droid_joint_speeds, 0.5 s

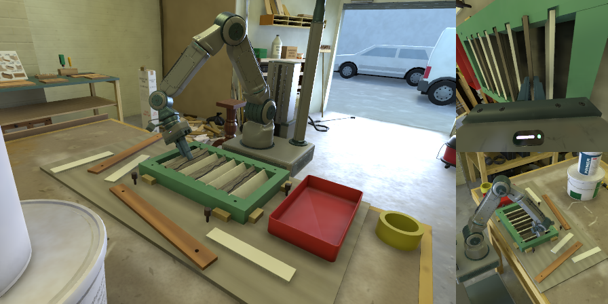R joints 7 28 -23 116 45 66 -59, 460 -65 59, 0 58 -82, 0 -82 -58, 7. Torso joints 503. Base. Camera 1097 546 463, -76 -52 -40, -58 81 4

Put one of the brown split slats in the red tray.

[-0.05, -0.19, -0.03, -0.06, -0.14, 0.13, 0.21, 1.00, 0.000, 0.000, 0.000, 0.000]
